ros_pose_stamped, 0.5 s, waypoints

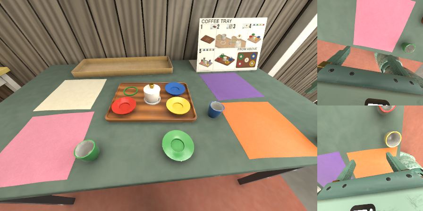R 458 -572 126, -1 1 -100, -100 -3 1, 90. L 397 398 182, 0 0 -100, 0 -100 0, 110. Base. Head -6 46. Camera 265 -8 354, 69 -7 -72, -10 -100 0
right_pose: {position: {x: 0.4584, y: -0.5721, z: 0.1259}, orientation: {x: 0.718, y: -0.696, z: -0.005, w: 0.000}}
right_gripper: {position: 0.0900}
left_pose: {position: {x: 0.3968, y: 0.3978, z: 0.1823}, orientation: {x: 1.000, y: 0.001, z: 0.000, w: 0.000}}
left_gripper: {position: 0.1100}
base: {forward: 0.0000, left: 0.0000, turn_left: 0.000}
head: {pan: -0.099, tilt: 0.801}

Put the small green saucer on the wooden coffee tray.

right_pose: {position: {x: 0.4056, y: -0.6680, z: 0.1112}, orientation: {x: 0.660, y: -0.751, z: -0.003, w: 0.008}}
right_gripper: {position: 0.0870}
left_pose: {position: {x: 0.3967, y: 0.3980, z: 0.1824}, orientation: {x: 1.000, y: 0.000, z: 0.000, w: 0.000}}
head: {pan: -0.098, tilt: 0.801}
